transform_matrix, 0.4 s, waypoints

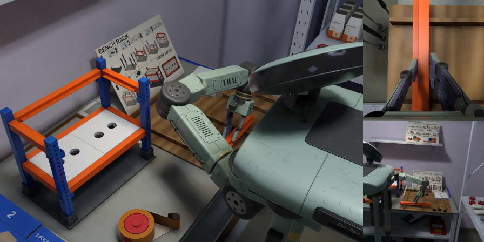R 460 -358 63, 0 42 -91, 100 0 0, 22. Base. Camera -3 693 1043, 42 -65 -63, -83 -56 2
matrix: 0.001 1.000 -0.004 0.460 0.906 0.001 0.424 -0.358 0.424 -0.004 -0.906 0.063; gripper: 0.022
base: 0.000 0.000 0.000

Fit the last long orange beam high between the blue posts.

matrix: -0.017 1.000 -0.005 0.461 0.910 0.017 0.415 -0.356 0.415 0.002 -0.910 0.114; gripper: 0.012
